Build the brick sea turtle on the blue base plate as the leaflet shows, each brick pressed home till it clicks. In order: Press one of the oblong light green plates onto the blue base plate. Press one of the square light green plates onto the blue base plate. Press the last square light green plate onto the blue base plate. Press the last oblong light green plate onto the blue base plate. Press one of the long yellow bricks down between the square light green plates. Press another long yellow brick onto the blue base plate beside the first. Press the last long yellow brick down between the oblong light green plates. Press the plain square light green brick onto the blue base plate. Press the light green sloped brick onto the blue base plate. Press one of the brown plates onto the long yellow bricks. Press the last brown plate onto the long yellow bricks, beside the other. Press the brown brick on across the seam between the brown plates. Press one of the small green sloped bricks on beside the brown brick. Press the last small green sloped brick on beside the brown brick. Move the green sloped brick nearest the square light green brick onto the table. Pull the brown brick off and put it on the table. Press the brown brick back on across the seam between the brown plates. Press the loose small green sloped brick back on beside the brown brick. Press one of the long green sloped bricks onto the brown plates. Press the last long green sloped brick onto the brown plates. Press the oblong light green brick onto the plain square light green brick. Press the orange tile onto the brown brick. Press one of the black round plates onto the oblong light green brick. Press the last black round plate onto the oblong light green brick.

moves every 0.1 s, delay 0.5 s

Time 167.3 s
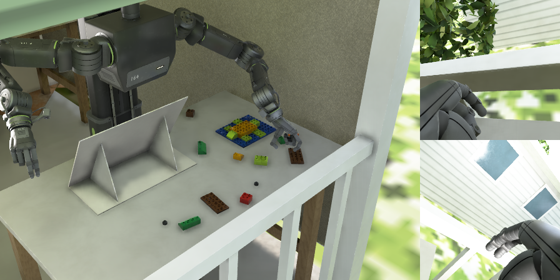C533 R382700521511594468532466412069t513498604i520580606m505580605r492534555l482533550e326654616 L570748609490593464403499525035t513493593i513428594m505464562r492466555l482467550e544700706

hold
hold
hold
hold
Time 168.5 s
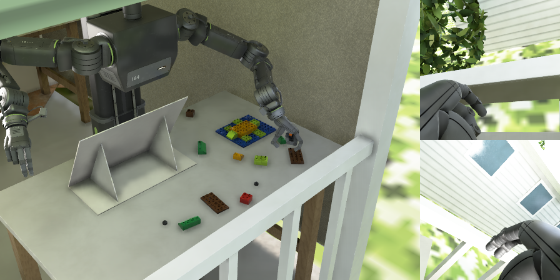C533 R380701521511594468531466411069t513498604i520580606m505580605r492534555l482533550e327654618 L570742609487593465406500535035t513493593i513428594m505464562r492466555l482467550e547696708

L508512524499532500500
L508512522500532500500
L508514522499532500500
L507516521499532500500
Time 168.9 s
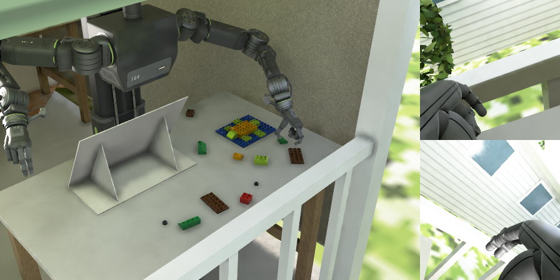C533 R380700522511594468531466411069t513498604i520580606m505580605r492534555l482533550e327654617 L572743619475593473425499567035t513493593i513428594m505464562r492466555l482467550e548689718

L505520520499532500500
L504524518500531500500
L502525513500526500500
L501524507500519500500
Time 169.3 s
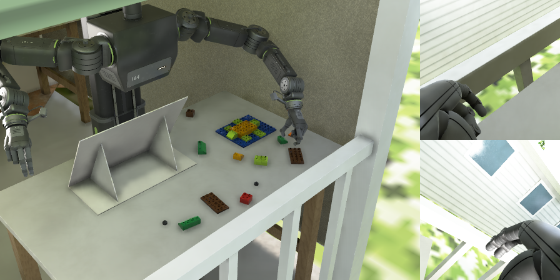C533 R380700521511594468531466411069t513498604i520580606m505580605r492534555l482533550e327654617 L575748627467593485456499590035t513493593i513428594m505464562r492466555l482467550e548688719

L500516503500511500500
hold
hold
L499500501
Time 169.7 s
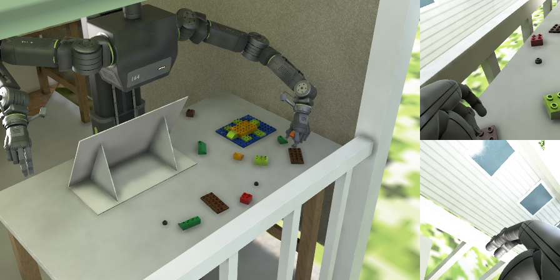C533 R380700521511594468531466411069t513498604i520580606m505580605r492534555l482533550e327654617 L577756634463593497492500600035t513493593i513428594m505464562r492466555l482467550e547694712

hold
R501499501 L499497500
R510497501501498500500 L496484495
R522497501502494499500 L491469488e505485507
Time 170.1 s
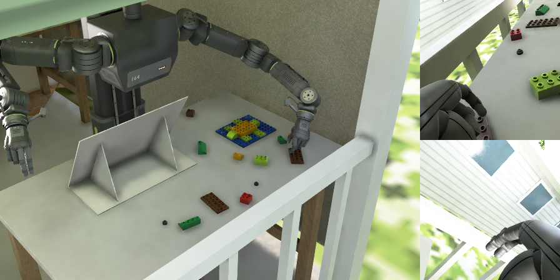C533 R380701521511594468531466411069t513498604i520580606m505580605r492534555l482533550e327654618 L577760635462593500501500600035t513493593i513428594m505464562r492466555l482467550e547697707

R536510500504487498500 L482458473e507483503
R547526500507480497500 L473455460e507484495
R551537500509474497500 L466455449
R549540499511471497500e518486444 L463457446
R546539498511470498500e519508444 L463458445
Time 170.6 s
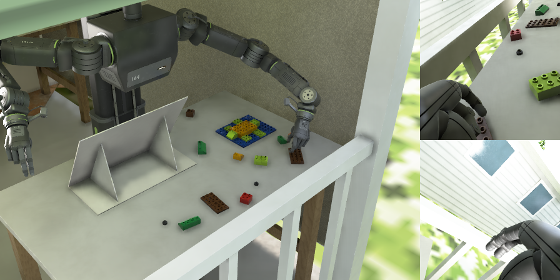C533 R382700522511594469532467411069t513498604i520580606m505580605r492534555l482533550e327654615 L576757633462593501501500600035t513493593i513428594m505464562r492466555l482467550e548695708

R545537498511469498500 L463458445
R546534499511468499500 L463457445
R546534500511467500500 L464459447
R547533500511467501500 L469465455
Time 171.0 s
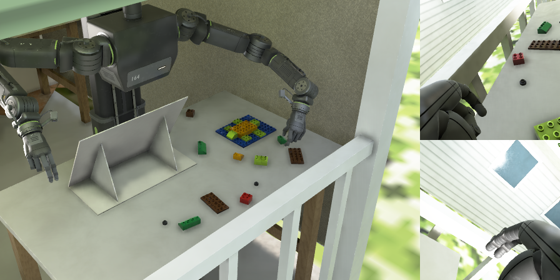C533 R398709522520596481553473420069t513498604i520580606m505580605r492534555l482533550e331650599 L567742619463593501501500600035t513493593i513428594m505464562r492466555l482467550e550690704

R547534500511467503500 L477474466
R548535500510468504500 L487484481
R549538501509469505500
R549543501508471506500
